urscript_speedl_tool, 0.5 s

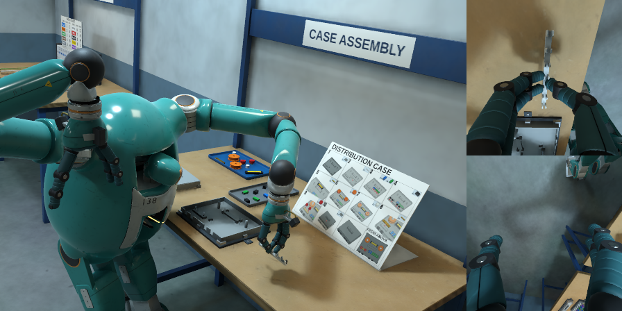R -249 401 836, 0 100 0, 54 -1 84, 126, tips 0 -75 146, 12 74 147, -12 74 147. L 178 701 1176, 0 100 1, -81 0 -58, 1, tips 0 10 145, 12 -8 147, -12 -8 147. Base. Camera 780, 3 34 94, 100 -9 0

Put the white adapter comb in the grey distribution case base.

speedl(in_tool([0.000, 0.000, 0.000, 0.00, 0.00, 0.00]), a=5) # right
rq_move(0) # right
set_thumb([0.000, 0.000, 0.000]) # right
set_index([0.000, 0.000, 0.000]) # right
set_middle([0.000, 0.000, 0.000]) # right
speedl(in_tool([0.000, 0.000, 0.000, 0.00, 0.00, 0.00]), a=5) # left
rq_move(255) # left
set_thumb([0.000, 0.000, 0.000]) # left
set_index([0.000, 0.000, 0.000]) # left
set_middle([0.000, 0.000, 0.000]) # left
set_base([-0.168, 0.091, 0.334])
